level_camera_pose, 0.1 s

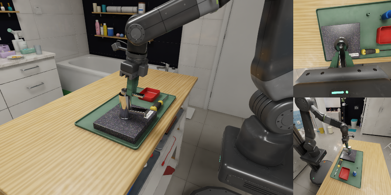R -49 262 546, -13 99 7, 45 0 89, 19. Base. Camera 419, 1 47 88, 100 -3 0
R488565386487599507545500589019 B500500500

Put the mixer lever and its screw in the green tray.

R488562387487599507546500589000
